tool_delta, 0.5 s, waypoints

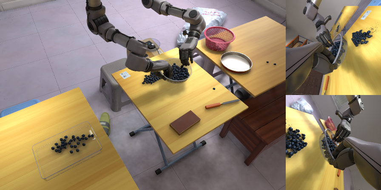R 121 800 822, 46 88 -12, 69 -27 67, 0, tips 15 41 124, 21 53 125, 5 54 125, -12 57 121, -29 49 109. L 239 800 936, 10 89 -45, 70 26 67, 0, tips 15 -42 124, 21 -54 125, 5 -56 126, -12 -58 121, -29 -50 109. Base. Camera 905, 1 75 66, 100 -1 0

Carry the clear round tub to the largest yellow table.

R500499500500500500500t508538477i498477488m500488493r500495498l500500500 L501499500500500500500t508462478i498521489m500515492r500505498l500500500 B456365439
